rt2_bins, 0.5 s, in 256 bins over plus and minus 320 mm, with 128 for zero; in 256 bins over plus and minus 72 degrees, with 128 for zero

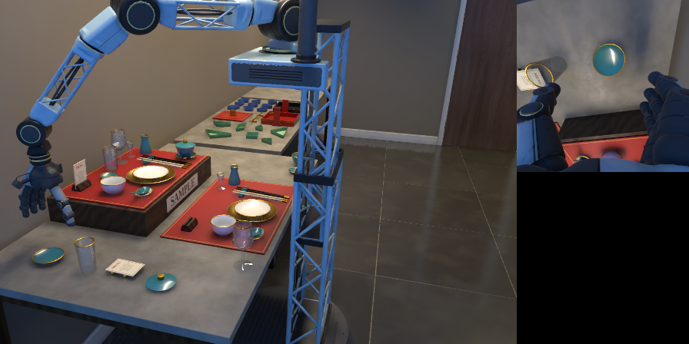R 678 503 161, -1 -2 -100, 97 -23 -1, 148, tips 0 -87 176, 30 84 178, 0 84 178, -30 84 178. Base. Camera -301 1575 826, 25 -90 -37, -96 -27 2

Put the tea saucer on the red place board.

0 134 136 101 128 126 132 8 128 128 128 128 128 128 128 128 128 128 128 128 128 128 128
